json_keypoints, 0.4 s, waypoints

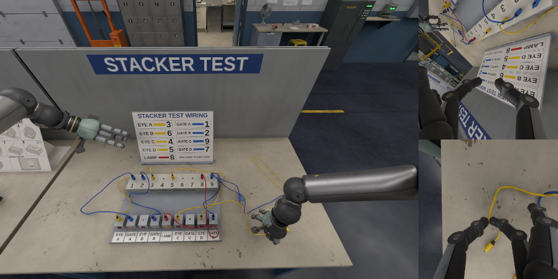R 334 -241 41, -1 1 -100, 94 33 -1, 0, tips 0 -8 146, 23 78 145, 0 9 147, -23 88 141. L 615 364 314, 22 -72 -65, 61 62 -49, 23, tips 0 21 145, 23 -102 129, 0 -19 147, -23 -99 133. Base. Head 0 45. Camera 137 1 790, 70 0 -71, 0 -100 0
{"right": {"points": [335.7, -241.3, 161.1, 325.0, -243.8, 41.2, 343.9, -237.3, 41.1], "thumb": [0.0, -8.1, 146.0], "index": [23.0, 77.7, 145.2], "middle": [0.0, 9.4, 147.3], "ring": [-23.0, 88.2, 140.6]}, "left": {"points": [589.3, 451.5, 392.1, 628.4, 377.8, 303.2, 602.2, 351.1, 324.1], "thumb": [0.0, 21.1, 144.8], "index": [23.0, -102.4, 129.1], "middle": [0.0, -19.4, 146.6], "ring": [-23.0, -98.6, 132.7]}, "base": [0.0, 0.0, 0.000], "head": [0.000, 0.786]}

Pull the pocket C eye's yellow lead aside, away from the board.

{"right": {"points": [303.5, -277.2, 206.6, 293.0, -279.1, 86.6, 312.1, -273.3, 86.5], "thumb": [0.0, 16.1, 132.3], "index": [23.0, 78.0, 144.8], "middle": [0.0, -24.4, 126.6], "ring": [-23.0, 88.4, 140.7]}, "left": {"points": [588.7, 450.9, 392.8, 627.8, 377.5, 303.7, 601.6, 350.7, 324.7], "thumb": [0.0, 21.0, 144.7], "index": [23.0, -102.2, 129.4], "middle": [0.0, -19.5, 146.6], "ring": [-23.0, -102.0, 129.3]}, "base": [0.1, 0.1, 0.000]}
